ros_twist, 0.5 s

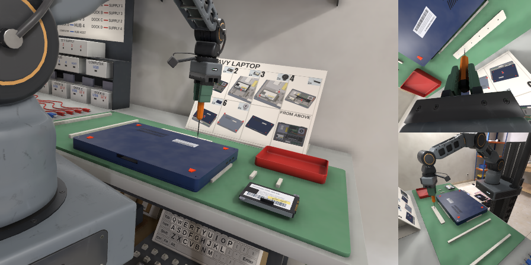R 631 160 145, 0 0 -100, 36 93 0, 18. Base. Camera -5 -317 257, 77 57 -27, 62 -78 12

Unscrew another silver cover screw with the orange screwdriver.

twist: {linear: {x: -0.001, y: 0.000, z: -0.004}, angular: {x: 0.00, y: 0.00, z: 0.00}}
gripper: {position: 0.008}
cmd_vel: {linear: {x: 0.000, y: 0.000}, angular: {z: 0.000}}
